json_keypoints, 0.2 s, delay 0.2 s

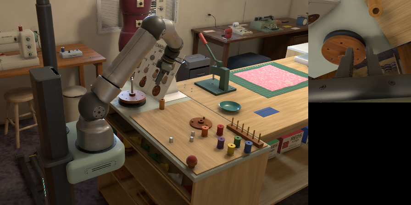R 501 273 154, -31 21 -93, -48 -87 -4, 20. Base. Camera -342 -1039 786, 48 76 -44, 85 -52 3
{"arm": {"points": [537.9, 247.9, 265.1, 510.6, 290.9, 154.6, 491.3, 255.9, 153.0]}, "base": [0.0, 0.0, 0.000]}

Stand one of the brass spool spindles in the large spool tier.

{"arm": {"points": [575.4, 164.0, 262.0, 553.0, 200.3, 148.0, 538.0, 163.3, 146.2]}, "base": [0.0, 0.2, 0.000]}
